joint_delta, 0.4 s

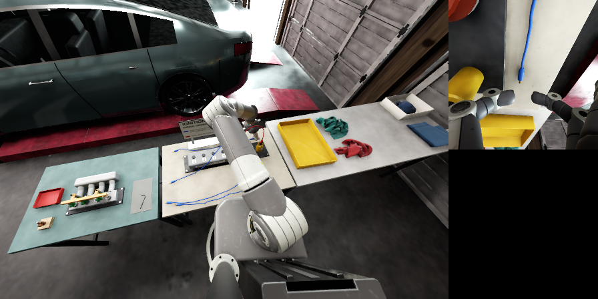R joints -29 73 -45 86 41 37 -57, 707 -89 792, 15 -28 -95, 95 31 6, 26, tips 0 -26 157, 30 125 157, 0 24 160, -30 125 157. Torso joints 830. Base. Camera 9 155 1686, 54 -2 -84, -3 -100 0

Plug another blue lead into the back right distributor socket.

R500506498497505502497499t500500500i500500500m500500500r500500500 B500500500
